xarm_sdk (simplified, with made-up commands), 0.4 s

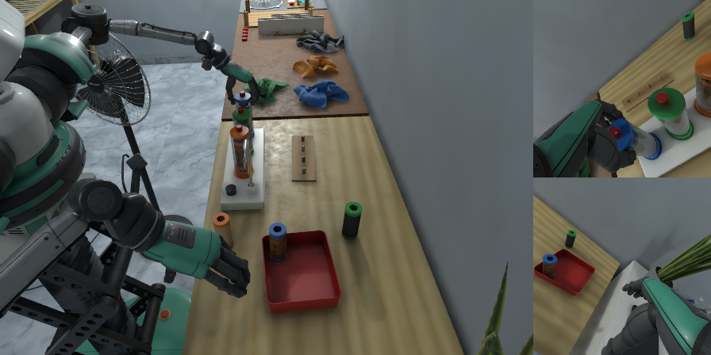R 420 -252 304, 0 0 -100, 100 0 0, 96, tips 15 -12 123, 21 106 124, 4 106 125, -13 107 122, -28 104 102. L 434 512 182, -2 0 -100, -100 2 2, 50, tips 16 -15 124, 22 -79 125, 4 -80 125, -13 -73 122, -28 -75 109. Base. Camera 539 -586 806, -3 75 -66, 100 0 -4
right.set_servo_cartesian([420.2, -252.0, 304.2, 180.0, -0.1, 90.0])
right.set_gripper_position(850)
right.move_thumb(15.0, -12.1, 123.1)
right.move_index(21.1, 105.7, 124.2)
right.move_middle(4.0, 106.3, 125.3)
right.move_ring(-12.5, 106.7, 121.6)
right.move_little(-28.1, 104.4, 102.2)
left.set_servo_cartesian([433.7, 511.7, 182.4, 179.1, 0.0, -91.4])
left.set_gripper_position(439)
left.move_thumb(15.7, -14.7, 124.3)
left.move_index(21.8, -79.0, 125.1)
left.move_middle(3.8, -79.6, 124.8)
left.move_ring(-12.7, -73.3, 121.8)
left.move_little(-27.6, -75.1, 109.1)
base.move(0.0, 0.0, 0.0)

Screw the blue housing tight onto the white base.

right.set_servo_cartesian([420.9, -251.2, 304.1, 180.0, 0.0, 90.0])
right.move_thumb(14.9, -12.0, 123.1)
left.set_servo_cartesian([435.1, 513.7, 182.1, 179.5, -0.3, -132.4])
left.set_gripper_position(305)
left.move_thumb(16.2, -46.4, 116.4)
left.move_index(21.0, -60.6, 122.2)
left.move_middle(4.6, -70.2, 123.3)
left.move_ring(-12.7, -73.1, 121.8)
left.move_little(-27.5, -75.4, 109.1)
base.move(0.1, 0.0, 0.0)
